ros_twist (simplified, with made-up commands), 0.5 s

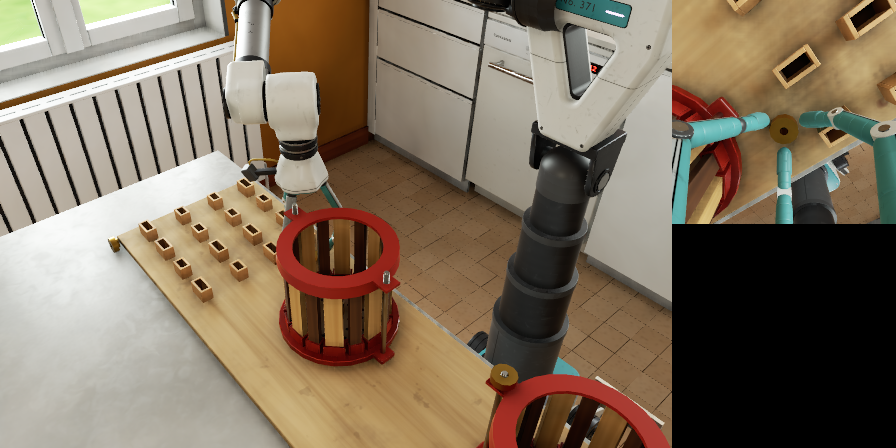R 449 -209 933, 0 4 -100, -91 -41 -1, 35, tips 0 -23 200, 21 12 199, -21 12 199. Base. Camera 906 454 1635, -48 -61 -62, -78 63 -2

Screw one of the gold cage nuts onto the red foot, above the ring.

twist: {linear: {x: -0.001, y: 0.000, z: -0.006}, angular: {x: 0.00, y: 0.00, z: 0.00}}
gripper: {position: 0.010}
thumb: {thumb_x: 0.000, thumb_y: 0.023, thumb_z: -0.008}
index: {index_x: -0.028, index_y: -0.015, index_z: -0.009}
middle: {middle_x: 0.027, middle_y: -0.016, middle_z: -0.011}
cmd_vel: {linear: {x: 0.000, y: 0.000}, angular: {z: 0.000}}
